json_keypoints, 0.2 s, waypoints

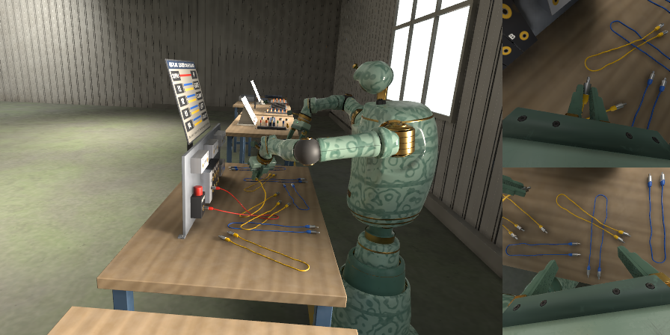R 387 -324 1068, 38 15 -91, 38 -93 0, 110. L 555 -70 958, 26 -51 -82, -89 -46 0, 13. Base. Camera 494 1472 1429, 5 -96 -27, -100 -6 4
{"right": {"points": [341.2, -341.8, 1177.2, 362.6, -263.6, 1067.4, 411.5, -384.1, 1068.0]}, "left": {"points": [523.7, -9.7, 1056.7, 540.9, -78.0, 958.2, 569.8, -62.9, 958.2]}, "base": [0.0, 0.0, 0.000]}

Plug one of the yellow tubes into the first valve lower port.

{"right": {"points": [342.1, -341.0, 1178.0, 363.1, -263.6, 1067.6, 410.6, -384.6, 1068.4]}, "left": {"points": [530.4, 4.2, 1057.1, 562.8, -56.6, 958.3, 578.8, -44.7, 958.3]}}
